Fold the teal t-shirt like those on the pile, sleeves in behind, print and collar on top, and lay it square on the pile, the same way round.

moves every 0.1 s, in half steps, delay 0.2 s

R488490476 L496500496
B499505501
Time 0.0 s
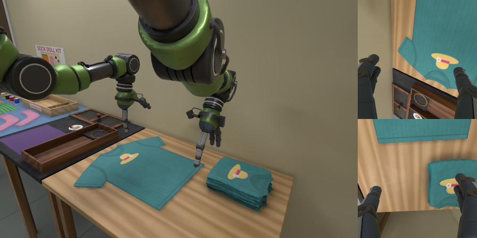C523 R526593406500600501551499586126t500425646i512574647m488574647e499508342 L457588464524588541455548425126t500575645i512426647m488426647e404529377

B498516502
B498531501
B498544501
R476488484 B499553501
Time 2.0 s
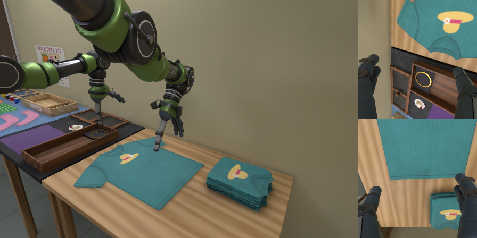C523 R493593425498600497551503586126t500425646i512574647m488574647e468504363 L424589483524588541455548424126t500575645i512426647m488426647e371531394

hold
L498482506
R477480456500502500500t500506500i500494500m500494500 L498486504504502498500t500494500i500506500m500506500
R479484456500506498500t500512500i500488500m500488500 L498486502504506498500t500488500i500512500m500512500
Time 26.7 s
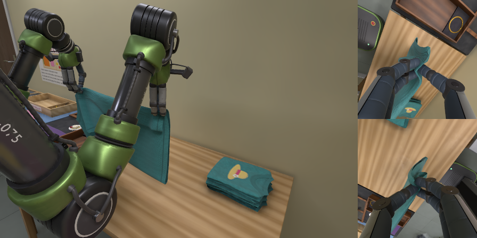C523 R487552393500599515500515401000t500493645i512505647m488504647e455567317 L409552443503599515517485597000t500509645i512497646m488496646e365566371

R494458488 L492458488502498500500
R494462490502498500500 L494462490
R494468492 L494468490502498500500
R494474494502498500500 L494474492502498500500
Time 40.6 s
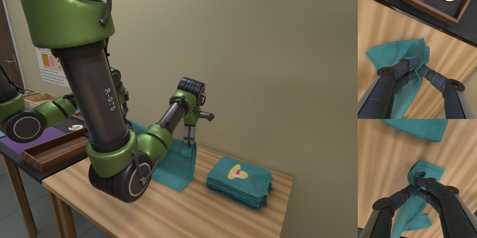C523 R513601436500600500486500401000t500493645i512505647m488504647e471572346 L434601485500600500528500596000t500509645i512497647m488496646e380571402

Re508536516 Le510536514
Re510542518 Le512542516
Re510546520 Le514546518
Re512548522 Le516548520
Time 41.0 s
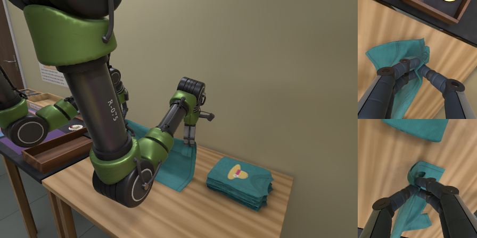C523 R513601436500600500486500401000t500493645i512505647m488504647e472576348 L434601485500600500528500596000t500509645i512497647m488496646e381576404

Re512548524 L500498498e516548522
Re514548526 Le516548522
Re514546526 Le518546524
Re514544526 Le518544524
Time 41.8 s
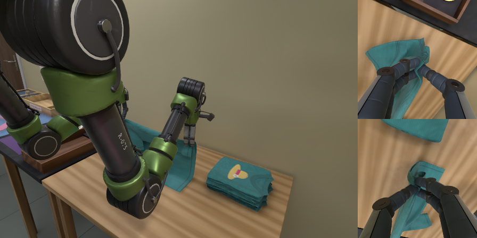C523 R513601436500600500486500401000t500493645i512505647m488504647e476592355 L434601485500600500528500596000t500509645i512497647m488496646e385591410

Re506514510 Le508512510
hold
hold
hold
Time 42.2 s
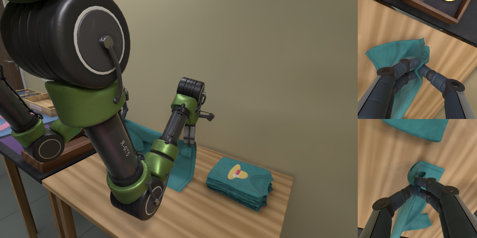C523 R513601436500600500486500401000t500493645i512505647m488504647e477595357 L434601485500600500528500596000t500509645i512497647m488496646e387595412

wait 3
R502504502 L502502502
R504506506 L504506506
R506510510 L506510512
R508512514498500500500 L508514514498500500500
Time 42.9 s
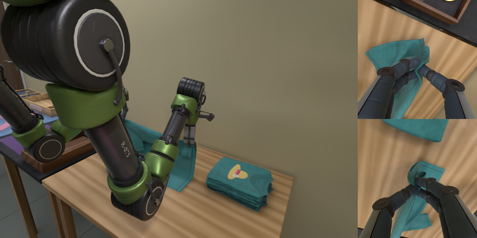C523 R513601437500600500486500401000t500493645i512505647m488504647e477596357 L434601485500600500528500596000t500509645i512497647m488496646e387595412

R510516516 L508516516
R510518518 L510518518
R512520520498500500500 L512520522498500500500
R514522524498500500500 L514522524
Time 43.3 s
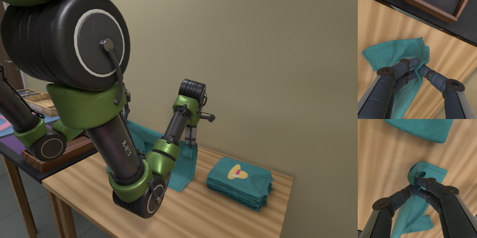C523 R514604439500600499486499401000t500493645i512505647m488504647e478595358 L436604488500600499528501596000t500509645i512497647m488496646e388595413

R516524526496500500500 L516526528498500500500
R518528530 L518528530496500502500
R518530532496500500500 L518528532
R518530532496500500500 L518530532496500502500
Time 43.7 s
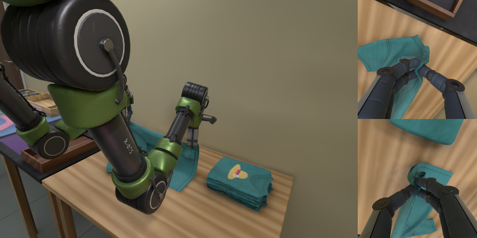C523 R517607443500600497486497401000t500493645i512505647m488504647e479594361 L438608492500600498528502596000t500509645i512497647m488496646e389594415

R520530532496500500500 L518530532496500500500
R520530532494500500500 L520530534494500500500
R520530532 L520530534
R518530532494502500500 L520530534494500502500
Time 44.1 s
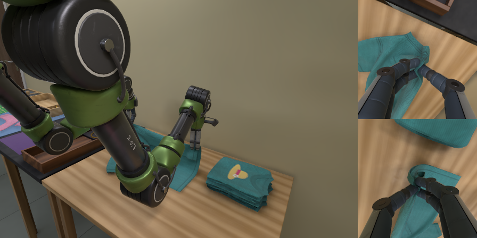C523 R520613449499600494486494401000t500493645i512505647m488504647e481593364 L442613497498600495528505596000t500509645i512497647m488496646e391592419

R518530532494500502500 L518532534
R518530534494500502500 L518530534494500502500
R518530534494500502500 L518532534494500502500
R520530534494500500500 L520530534492500502500
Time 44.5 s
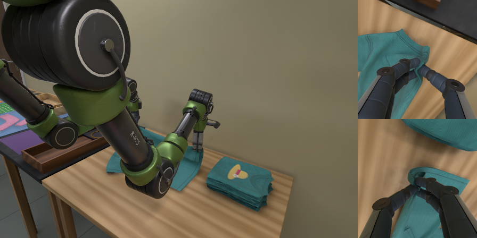C523 R523618454499600491486491402000t500493645i512505647m488504647e483590369 L445618503497600491528509596000t500509645i512497647m488496646e394589423

R520530532492500500500 L520530534492500502500
R520530532492500500500 L518530534492500502500
R518530532490500500500 L518530534492500502500
R518530532492500500500 L516530532492500502500
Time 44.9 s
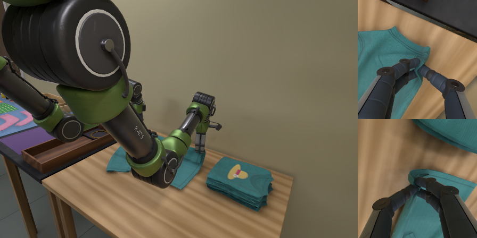C523 R527623460498599486486486402000t500493645i512505647m488504647e486587374 L448623509496599487528514595000t500509645i512497647m488496646e397585429

R516528530492500500500 L516526530492500502500
R516526528492500500500 L516524528492500502500
R514522524492500502500 L516522526492500502500
R512520522492500502500 L514520522
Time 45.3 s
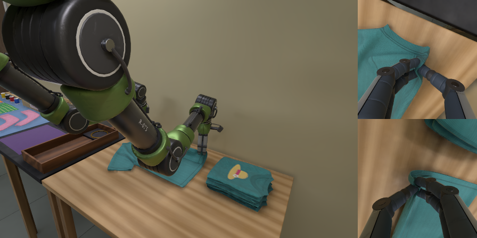C523 R530628465497598481486481403000t500493645i512505647m488504647e489582381 L451628514494598482528519594000t500509645i512497647m488496646e401580435

R510518520494500500500 L512518520494500500500
R510516518494500500500 L510516518494500500500
R508514514 L508512514
R506510510496500500500 L504510510496500502500
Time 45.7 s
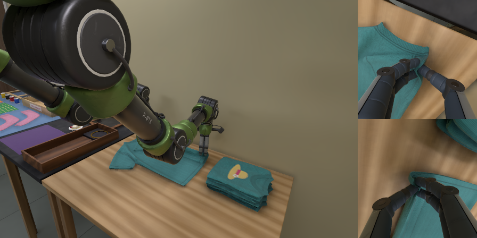C523 R532632469496597477486477404000t500493645i512505647m488504647e491576387 L454632518493597478528523593000t500509645i512497647m488496646e404574441

L502504506
hold
L500498500
hold
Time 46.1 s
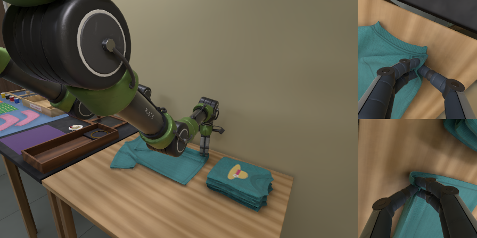C523 R533634471496597475486474404000t500493645i512505647m488504647e493572390 L455634520493597475527526593000t500509645i512497647m488496646e406569445

R500498498
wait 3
R502496498 L502496498
hold
hold
R502498496
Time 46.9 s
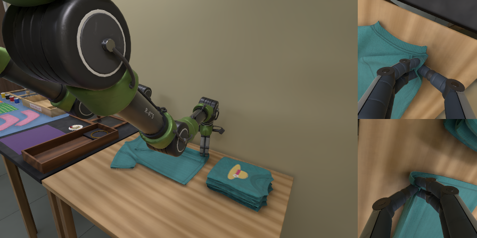C523 R533634471496597475486474404000t500493645i512505647m488504647e493572390 L455634520493597475527526593000t500509645i512497647m488496646e406569445

hold
hold
hold
R498498498
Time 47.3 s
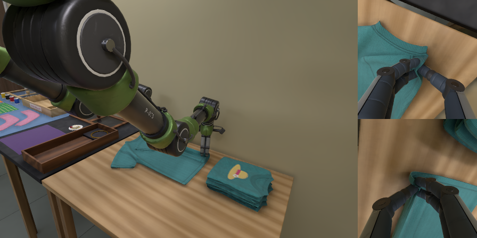C523 R534634470496597475486474404000t500493645i512505647m488504647e493572390 L455633520493597475527526593000t500509645i512497647m488496646e407568445

Rt500523486i500483490m500482490 Lt500478488i500518490m500516491
Rt500510493i500495495m500495495 Lt500490494i500505495m500504496
Rt500491499i500511499m500512499 Lt500508500i500487500m500487500
Rt500483500i500519500m500520500 Lt500517501i500481500m500480501
Rt500479502i500521501m500522501 Lt500520502i500477501m500478501
Ri500514501m500515501 Li500484501m500485501
Rt500494501i500506501m500506501 Lt500505500i500493500m500494500
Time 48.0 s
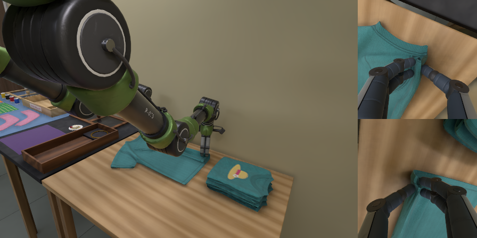C523 R534634470496597475486474404015t500483644i512516646m488515646e493572390 L455633520493597475527526593017t500518645i512485646m488484646e407568445

Ri500501500
Rt500501500 Lt500499500
Ri500499500m500499500
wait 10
R500488502 L500488502
R502478504 L504476506
R504466508 L506462508502500498500
R504458508502500500500 L506452508
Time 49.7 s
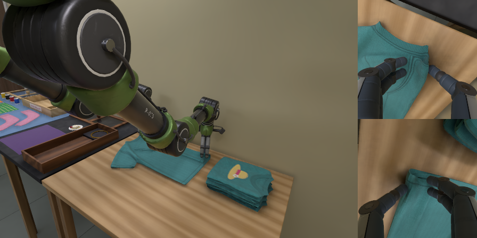C523 R534633471496597475486474404034t500474645i512525647m488525647e493572390 L455633520493597475527526593036t500527645i512474646m488474647e407568445

R504448506504500500500 L502442502504500498500
R500440500506500500500 L498436494506498498500
R494432488508500500500 L492428476508498498500
R486428474510500498500 L486426460512496498500
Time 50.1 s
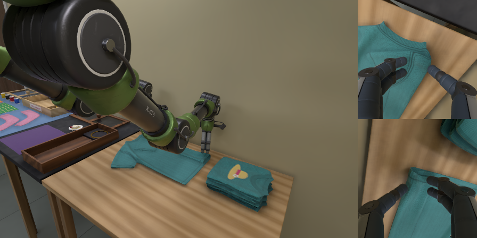C523 R534628472496597475486475404034t500474645i512525647m488525647e494571392 L456627522493597476528525593036t500527645i512474646m488474647e407567446

R478428462512500498500 L477428444512496498500
R473432454514500498500 L473436436514494496500
R471444450514500498500 L473448432514494496500
R469456446512500498500 L473460430512496496500
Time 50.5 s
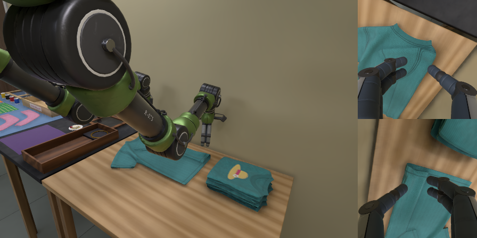C523 R533617470497598481486481403034t500474645i512525647m488525647e492575388 L455615517495598482526518595036t500527645i512474646m488474647e405574440

R467466444512500498500 L475470428512496498500
R465472442512500500500 L473476426512496498500
R463476438512500500500 L473480424512496498500
R463480438512500500500 L473484422510498498500
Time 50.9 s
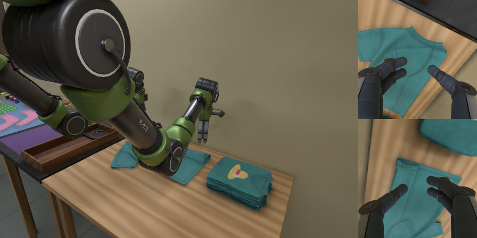C523 R528609462499599488486488402033t500474645i512525647m488525647e489583379 L451608507498599490524510596036t500527645i512474646m488474647e400583430

R463484440512500498500 L475488426510498498500
R467490448510500498500 L475492434508498498500
R471494456508500498500 L479494444506498498500
R478496464506500500500 L483496456504498500500
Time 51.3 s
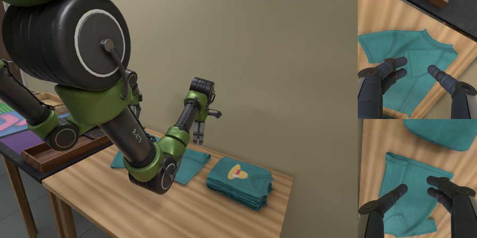C523 R523605452499600496485496401033t500474645i512525647m488525647e484589370 L447605495500600497523503597036t500527645i512474646m488474647e395590420

R486498476 L490498472
R492498486 L494498484502500500500
hold
hold
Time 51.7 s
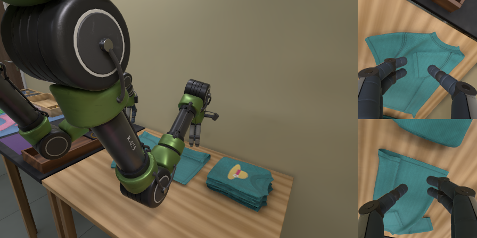C523 R519605446500600500485500401033t500474645i512525647m488525647e481593364 L444605487500600500521500598036t500527645i512474646m488474647e392593414

hold
R494502492m500499500 L498500488
R490506486t500504499i500497499m500497499 L496502476t500496499i500503499m500503499
R486512478500502500500t500502500i500498500m500498500 L492506460500502500500t500499500i500501500m500502500
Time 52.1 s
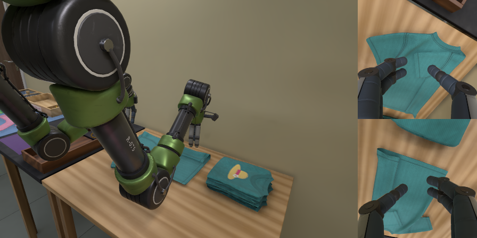C523 R518605446500600500485500401033t500474645i512525647m488525647e480593363 L444605487501600500522500598036t500527645i512474646m488474647e391594413

R482516472t500504499i500497499m500497499 L489508450t500497500i500503500m500503500
R478522466t500499500i500501500m500501500 L487512440500504500500t500501501i500499501m500499501
R476528462500502500500t500499500i500500501m500501500 L487518432i500500501m500500501
R476532460500504500500t500499501i500501501 L487524428500504502500t500501500
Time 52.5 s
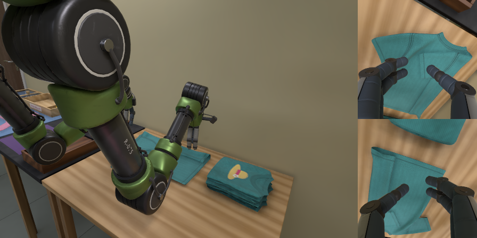C523 R516607443500600500485500401028t500477645i512522646m488522646e479595360 L443606481501600500522500597032t500525645i512476646m488476646e389595410

R476536460 L485530426500504502500
R476540462 L487536430498506500500
R478542466500502500500 L487540434498506500500m500500499
R480544472 L487542440i500500499
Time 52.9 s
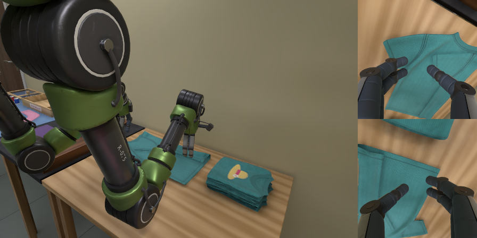C523 R512612437500600500483500401030t500476646i512523647m488523646e475597353 L441610469500600501525500597033t500526645i512475647m488475647e384598402

R482546476500504500500 L487544446500504500500
R484548478 L489548452500504500500
R486552480 L492552458500506500500
R488552484 L492556464
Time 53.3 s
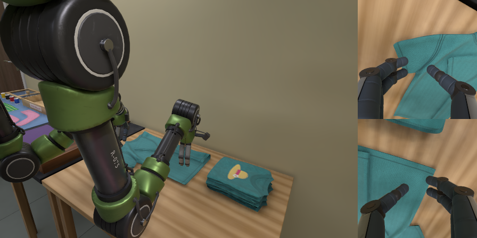C523 R509619432500600500482500402030t500476646i512523647m488523646e471599346 L439617460500600500527500596033t500526645i512476646m488476646e377600394

R490552486 L492560468500504500500
R492548490500502498500 L494560474500504500500
R494544492 L496556480
R496536494 L496546486
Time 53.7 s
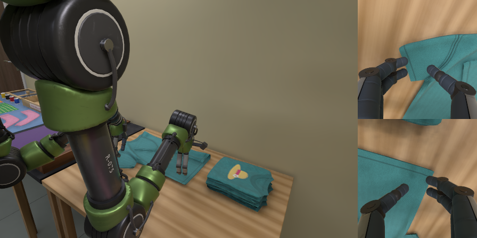C523 R508628430500600500481500402030t500476646i512523647m488523646e468600340 L438626454500600500530500595033t500526645i512475646m488475646e370601388

R496528496 L496538490500502500500
R498518496 L498524494
L498512496
hold
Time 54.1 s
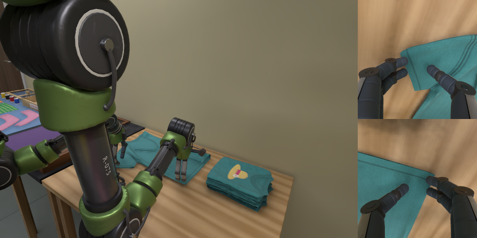C523 R507634429500600500480500402030t500476646i512523647m488523646e466601337 L437634452500600500531500595033t500526645i512475646m488475646e366601385

hold
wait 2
R500502500 L500502500
R500506502 L500506502
R500508504 L500510504
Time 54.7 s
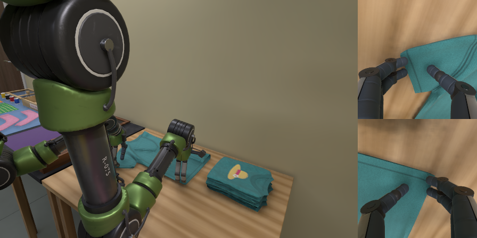C523 R507635429500600500480500402030t500476646i512523647m488523646e466601337 L437635452500600500531500595033t500526645i512475646m488475646e366601385

R500510504 L500510506
R500508502 L500510504
R500508500 L500508502
R500508498 L498506498
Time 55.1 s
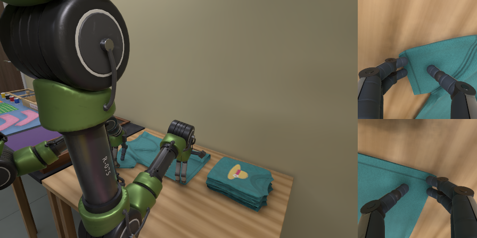C523 R507636429500600500480500402030t500476646i512523647m488523646e466601337 L437636453500600500531500595033t500526645i512475646m488475646e366601385

R500508498 L498506498
L498506498
Rm500500501
R500504498 Li500500501m500500501
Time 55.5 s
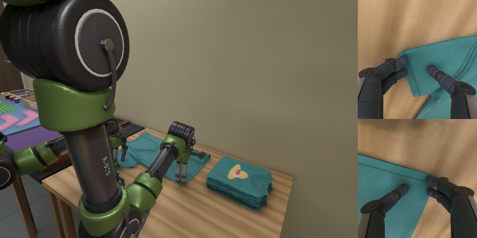C523 R507637430501600500480500402030t500476646i512523647m488523646e466601337 L437637453500600500531500595033t500526645i512476646m488476646e366601385

hold
Ri500499500
hold
Rm500500499 Lm500499501
hold
Lt500500501
Rt500499499
Rm500500501
Li500499500
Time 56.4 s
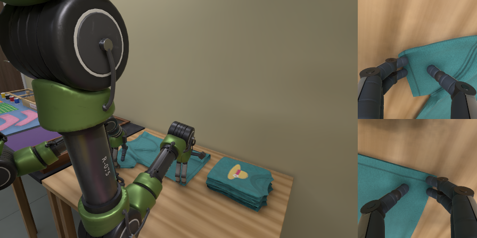C523 R507637430501600500480500402030t500476645i512523647m488523646e466601337 L437637453500600500531500595033t500525646i512476647m488476647e366601385

hold
Rt500501500i500498500m500499500
Rt500508498i500493498m500494498 Lt500494500i500505500m500505500
Rt500517495i500487496m500488496
Rt500524490i500481493m500482493 L498504498m500505500
Rt500520491i500484494m500484494 Lt500494500i500505500m500505500
R498502498t500514494i500488496m500488496 Lt500494500i500505500m500505500
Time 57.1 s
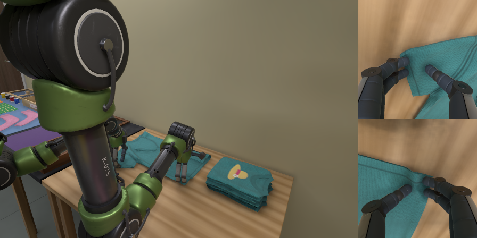C523 R507638430500600500480500402012t500486642i512515644m488515644e466601337 L438637453500600500531500595026t500521646i512479647m488479647e366601385

Ri500490498m500490498 Lt500494500i500505500m500505500
R498502500i500490497 Lt500494500i500505500m500505500
R500502500t500511496i500489497m500490497 Lt500494500i500505500m500505500
R500504500t500512495i500489496m500489496 L498506498t500494500i500505500m500505500
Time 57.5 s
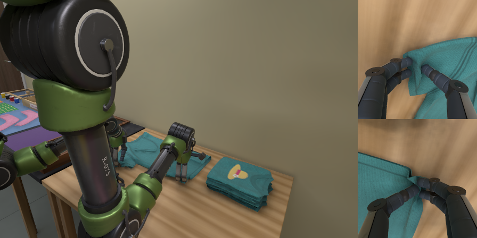C523 R507638429500600500480500402000t500494639i512508643m488508643e466601337 L437637453500600500531500595014t500515646i512484647m488484646e366601385

Lt500494500i500505500m500505500
Rt500513494i500487495m500488495 Lt500494500i500505500m500505500
Lt500494500i500505500m500505500
Lt500494500i500505500m500505500
